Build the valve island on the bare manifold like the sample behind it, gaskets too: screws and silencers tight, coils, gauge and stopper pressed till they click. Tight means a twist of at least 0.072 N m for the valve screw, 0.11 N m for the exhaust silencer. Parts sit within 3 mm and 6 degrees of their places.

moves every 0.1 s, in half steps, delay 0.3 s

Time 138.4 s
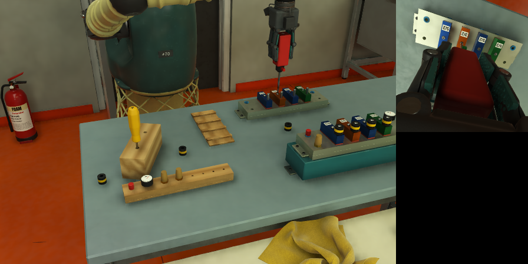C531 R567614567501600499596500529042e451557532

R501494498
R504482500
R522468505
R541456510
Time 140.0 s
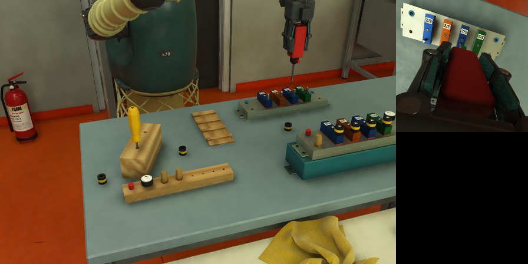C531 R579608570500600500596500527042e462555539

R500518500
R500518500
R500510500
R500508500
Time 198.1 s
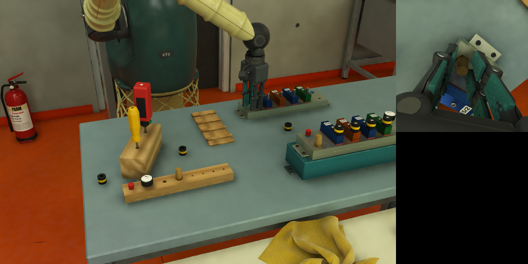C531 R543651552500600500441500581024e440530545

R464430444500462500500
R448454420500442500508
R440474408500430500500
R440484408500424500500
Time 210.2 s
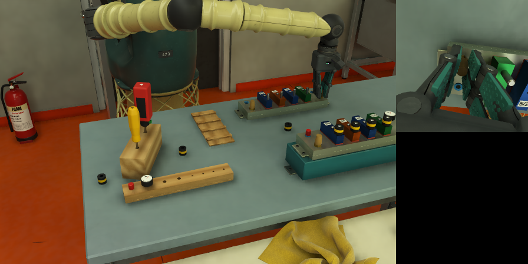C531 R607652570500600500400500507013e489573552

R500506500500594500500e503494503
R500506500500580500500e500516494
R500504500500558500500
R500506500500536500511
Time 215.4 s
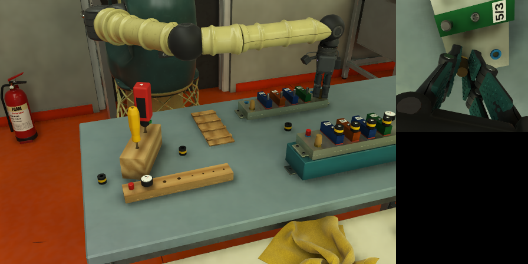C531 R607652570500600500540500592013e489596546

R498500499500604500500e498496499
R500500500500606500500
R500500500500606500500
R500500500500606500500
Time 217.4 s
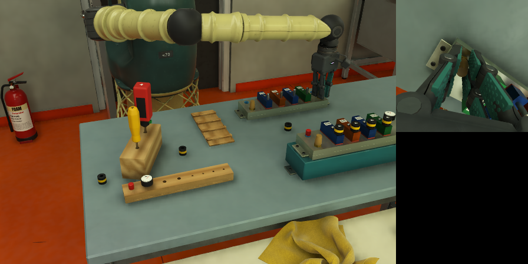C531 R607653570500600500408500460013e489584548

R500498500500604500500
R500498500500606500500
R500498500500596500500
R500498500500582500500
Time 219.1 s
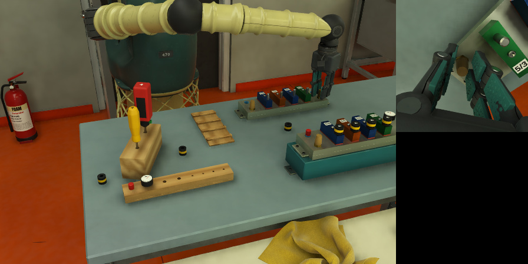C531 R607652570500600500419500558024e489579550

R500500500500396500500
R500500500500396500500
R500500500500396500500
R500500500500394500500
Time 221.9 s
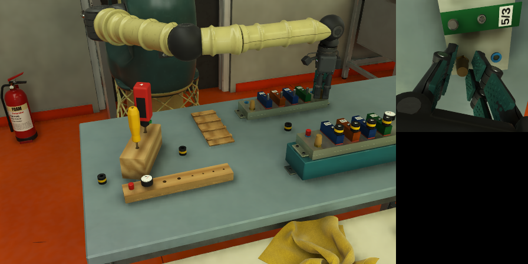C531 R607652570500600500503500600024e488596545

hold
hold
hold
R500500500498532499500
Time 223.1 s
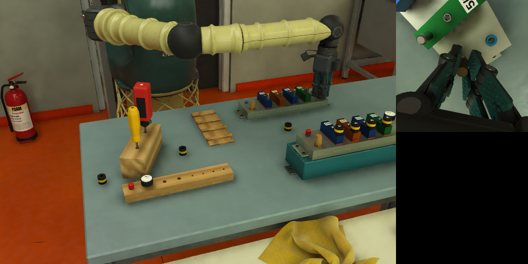C531 R607653570500600500576500564013e488595546

R500500500499606502500
R500500500500604500500
R500500500500604500500
R498500499500606500500
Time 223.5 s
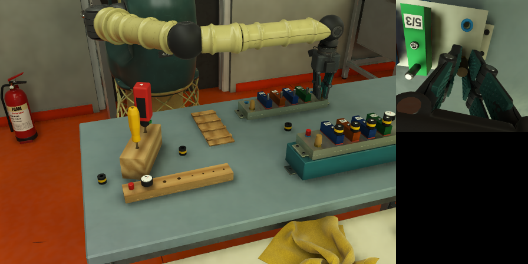C531 R607653570500600500600500492013e488594546

R498500499500606500500
R498500499500606500500
R500498500500604500500
R500498500500604500500
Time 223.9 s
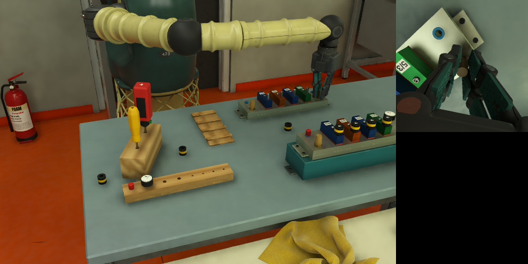C531 R607653570500600500565500424013e488592546

R500498500500604500500
R500498500500604500500
R498498499500606500500
R498498499500606500500
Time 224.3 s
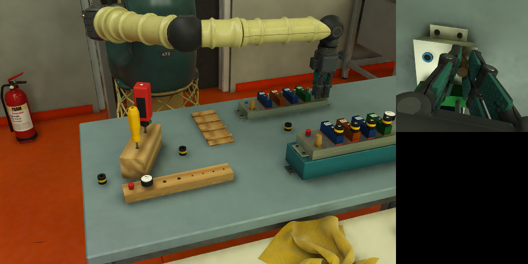C531 R607653570500600500493500400013e488589547

R500498500500606500500
R500498500500604500500
R500498500500604500500
R500498500500606500500
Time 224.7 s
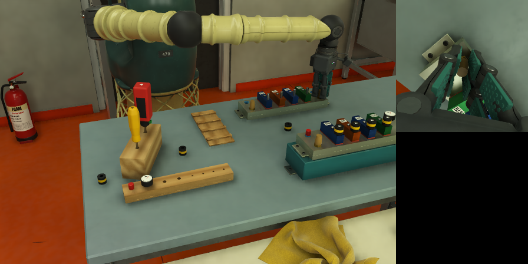C531 R607653570500600500424500435013e489585547

R500498500500606500500
R500498500500606500500e500488504
R500498500500604500500
R500498500500596500500
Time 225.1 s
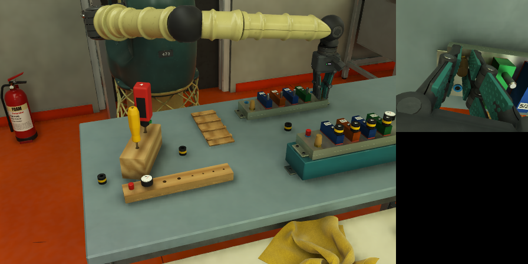C531 R607653570500600500400500507013e489581549

R500498500500584500500
R500498500500560500500
R500498500500536500510
R500498500500518500500
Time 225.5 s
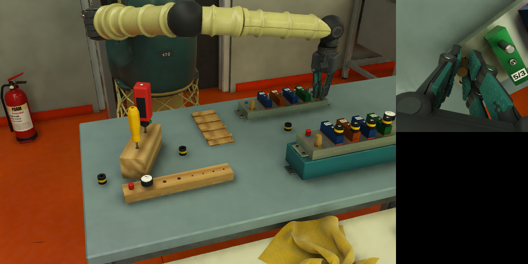C531 R607653570500600500431500572013e489578550

hold
hold
hold
R500500500500478500500
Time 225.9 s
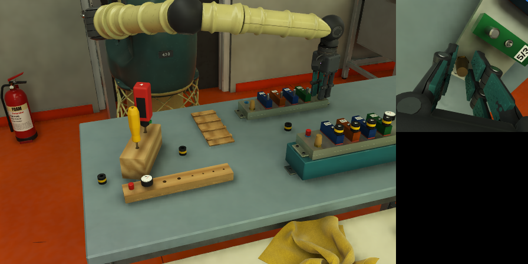C531 R607653570500600500451500587024e489577550

R500498500500448500500
R500498500500422500500
R498500499500404500500
R497502501500398500500
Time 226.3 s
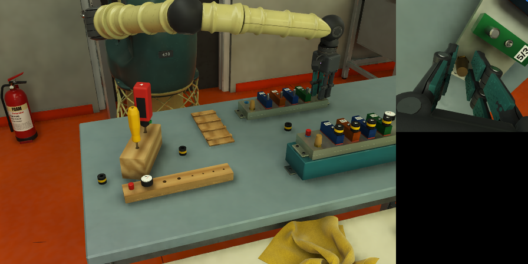C531 R607653570500600500441500581024e489578550

R499500502500396500500
R500500500500394500500
R500500500500394500500
R501500498500394500500
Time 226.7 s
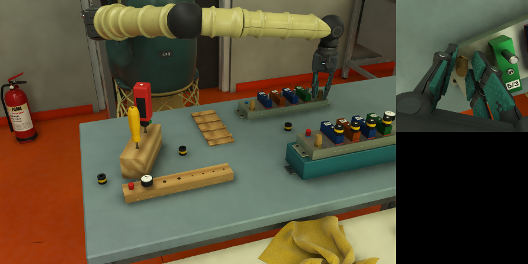C531 R607653570500600500403500524024e489582548

R500500500500394500500
R499500502500396500500
R500500500500396500500
R500500500500394500500
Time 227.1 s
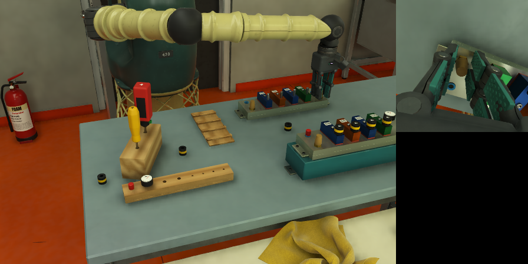C531 R607653570500600500415500447024e489586547

R500500500500396500500
R500500500500396500500
R500500500500394500500
R498500499500396500500
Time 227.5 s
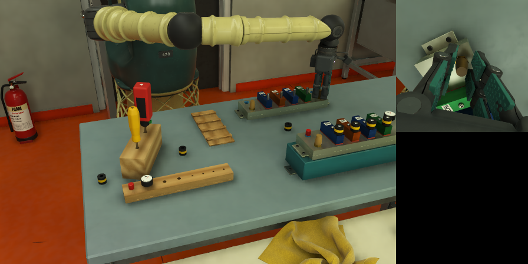C531 R607653570500600500477500403024e489589547

R500500500500396500500
R499500502500394500500
R499500502500396500500
R500500500500396500500
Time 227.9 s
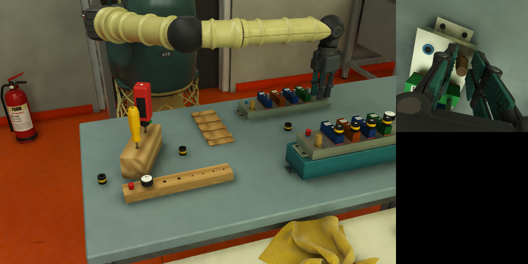C531 R607653570500600500552500415024e488591546

R500500500500394500500
R500500500500394500500
R500498500500396500500
R500498500500396500500
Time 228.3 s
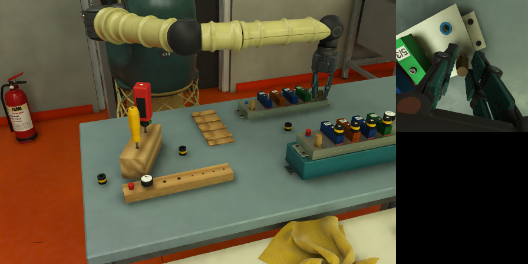C531 R607653570500600500597500476024e488593546

R499500502500394500500
R499500502500394500500
R500500500500396500500
R500500500500400500500
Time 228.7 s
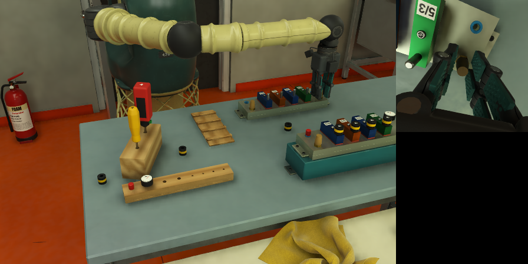C531 R607652570500600500586500552024e488595545

R500500500500410500500
R500500500500430500500
R500500500500454500500
R500500500500476500476
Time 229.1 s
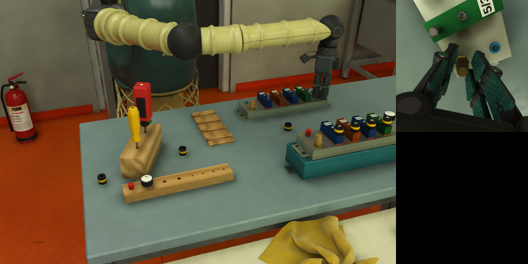C531 R607653570500600500527500596024e488596545

hold
hold
hold
hold
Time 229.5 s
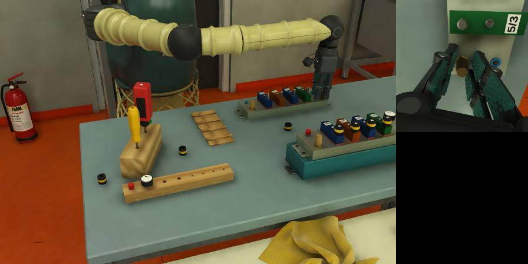C531 R607653570500600501497499600016e488597546

hold
R500500500498532499500e498502499
R500500500498566499500
R500500500500588500500
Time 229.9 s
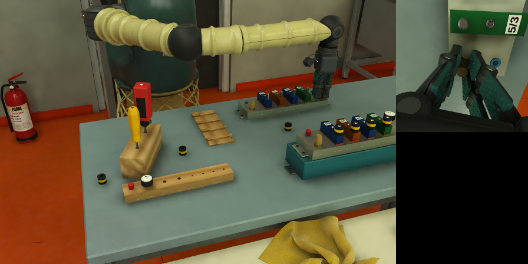C531 R607653570500600501499499600013e488597546

R500500500500600500500
R500500500500604500500
R498500499500604500500
R498500499499604502500e502500501
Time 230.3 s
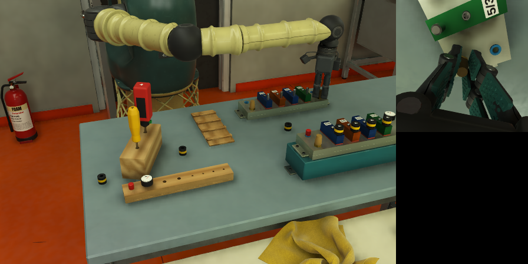C531 R607653570500600500554500584013e488596546

R500500500499606502500
R500500500500606500500
R500500500500606500500
R500500500500604500500
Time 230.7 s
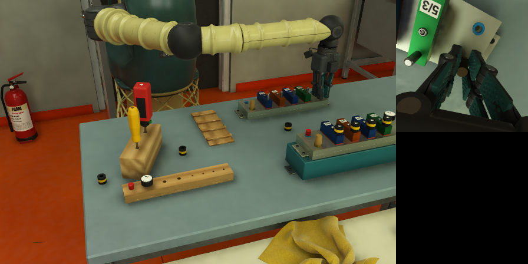C531 R607653570500600500598500522013e488595546

R498500499500606500500
R498500499500606500500
R500500500500604500500
R500500500500604500500
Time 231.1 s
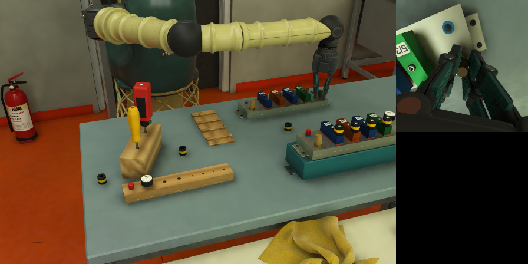C531 R607653570500600500584500446013e488593546

R500500500500604500500
R500500500500606500500
R500500500500606500500
R498498499500604500500
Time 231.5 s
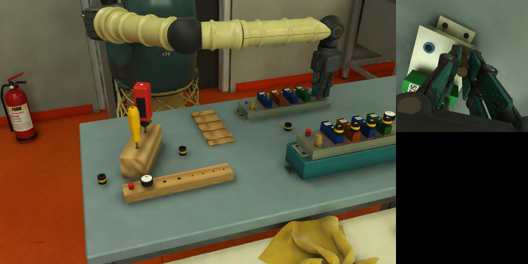C531 R607653570500600500522500402013e488591546

R498498499500604500500
R500498500500604500500
R500498500500604500500
R500498500500604500500
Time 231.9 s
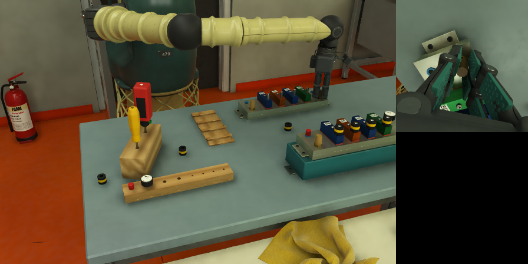C531 R607653570500600500446500416013e488588547

R500498500500606500500
R500498500500606500500
R500498500500604500500
R500498500500604500500e500488504
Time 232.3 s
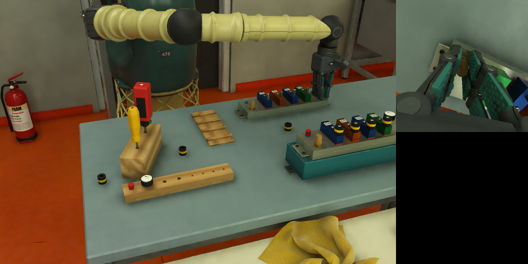C531 R607653570500600500402500478013e489584548

R500498500500606500500
R500498500500596500500
R500498500500582500500
R500498500500560500500
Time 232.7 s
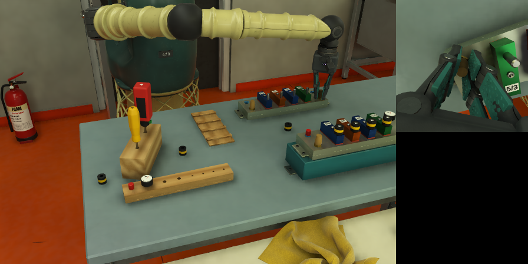C531 R607653570500600500415500553013e489581549

R500498500500536500511
R500498500500518500500
hold
hold
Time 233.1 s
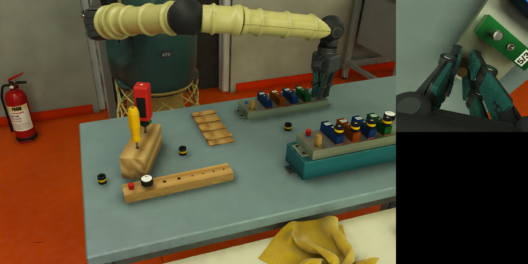C531 R607653570500600500448500585018e489578550

hold
R500500500500480500500
R500500500500448500500
R498500499500420500500
R498500499500404500500
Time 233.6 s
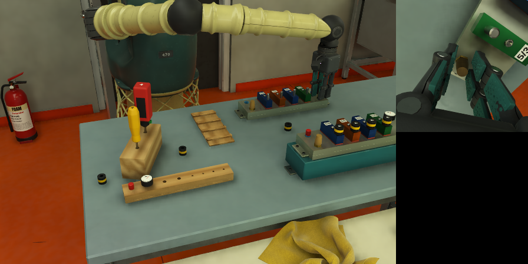C531 R607653570500600500449500586025e489578550

R499498502500398500500
R500498500500396500500
R500500500500394500500
R500502500500396500500
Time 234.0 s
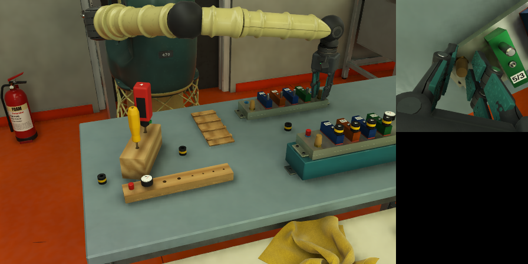C531 R607653570500600500409500541024e489582549

R500500500500396500500
R500500500500396500500
R500500500500396500500
R500500500500396500500
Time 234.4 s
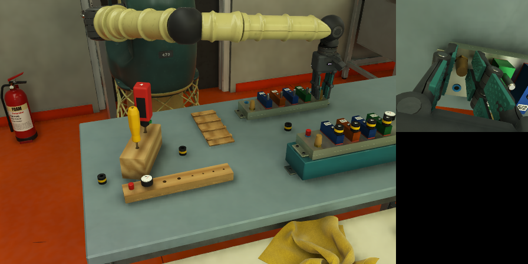C531 R607653570500600500406500465024e489586548

R500500500500394500500
R500500500500394500500
R499500502500396500500
R499500502500396500500
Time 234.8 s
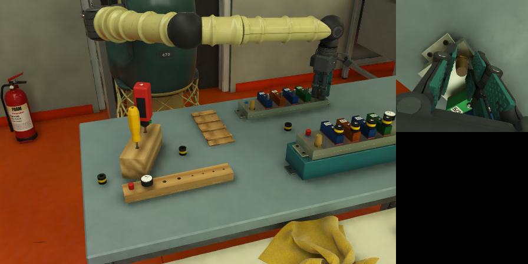C531 R607653570500600500458500409024e489589547

R500500500500396500500
R500500500500396500500
R500500500500396500500
R500500500500394500500
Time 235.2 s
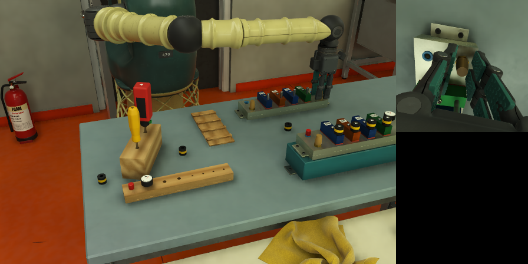C531 R607653570500600500534500406024e489591546

R500500500500396500500
R498500499500398500500
R497498501500406500500
R499498502500422500500
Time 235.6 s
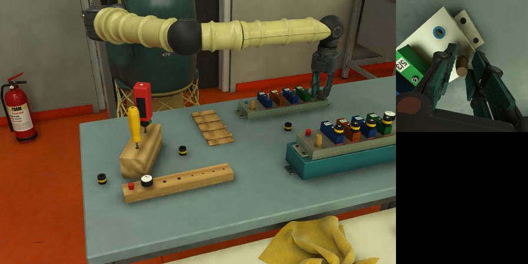C531 R607653570500600500590500457024e488593546

R502500501500446500500
R502500501500468500476
R500500500500486500500
hold
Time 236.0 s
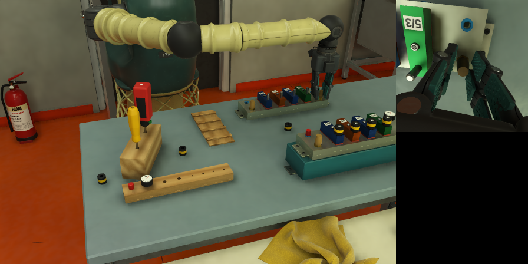C531 R607653570500600500598500520024e488594546

hold
hold
hold
R500500500500532500500
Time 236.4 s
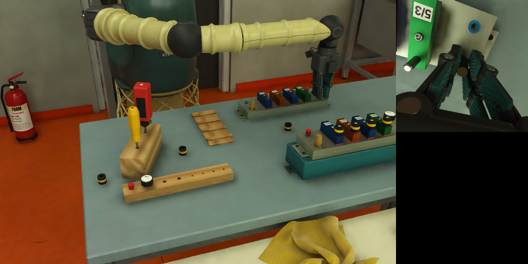C531 R607653570500600500596500529014e488595546

R500500500500566500500e500500500
R500500500500588500500
R500500500500600500500
R500500500500602500500
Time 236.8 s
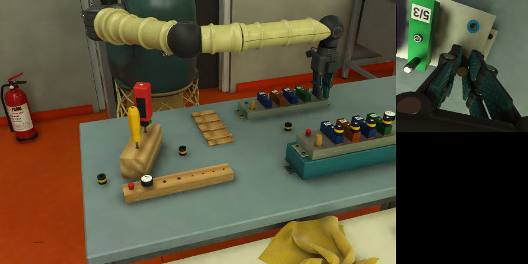C531 R607653570500600500599500514013e488594546

R500500500500604500500
R500500500500604500500
R500500500500604500500
R500500500500606500500
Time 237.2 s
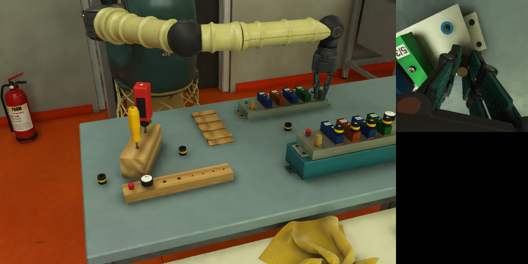C531 R607653570500600500583500444013e488593546

R500500500500606500500
R500500500500604500500e502498501
R500500500500602500500
R500500500500604500500
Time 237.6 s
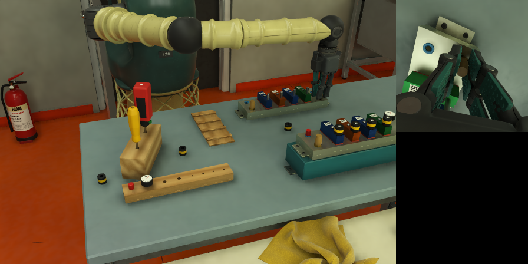C531 R607653570500600500519500402013e489590547

R500500500500606500500
R500500500500604500500
R500500500500602500500
R500500500500604500500
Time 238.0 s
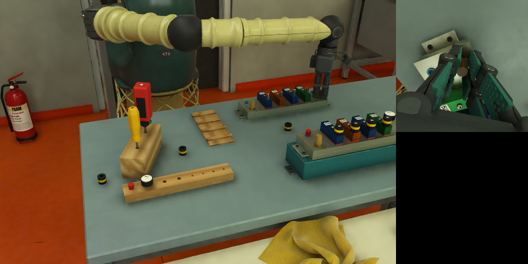C531 R607653570500600500445500417013e489588547

R500500500500604500500
R500500500500604500500
R500500500500606500500
R500500500500606500500
